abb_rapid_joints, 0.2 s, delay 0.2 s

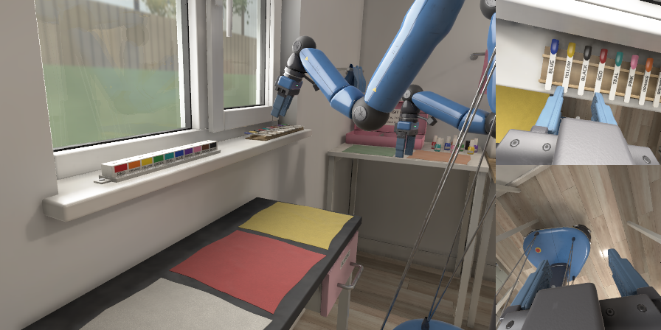R joints 10 -15 126 3 -111 -12, 333 -248 906, 1 5 -100, 6 -100 -5, 87. L joints -6 22 110 -9 -112 18, 589 197 1070, 36 11 -93, 29 -96 0, 44. Torso joints 745. Base. Camera -218 1093 1163, 71 -66 -23, -68 -73 0
T_ROB_R: MoveAbsJ [9.8,-14.6,125.6,3.1,-111.0,-12.1], vmax, fine, tool0;
T_ROB_R: g_MoveTo 87.0;
T_ROB_L: MoveAbsJ [-5.8,22.5,110.3,-8.9,-112.1,18.0], vmax, fine, tool0;
T_ROB_L: g_MoveTo 43.9;
Set_torso [745.5];
Set_base [0.0,0.0,0.0];

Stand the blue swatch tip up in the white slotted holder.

T_ROB_R: MoveAbsJ [9.7,-14.5,125.6,3.0,-111.1,-12.0], vmax, fine, tool0;
T_ROB_L: MoveAbsJ [2.7,25.1,102.9,-3.8,-113.1,12.4], vmax, fine, tool0;
T_ROB_L: g_MoveTo 22.7;
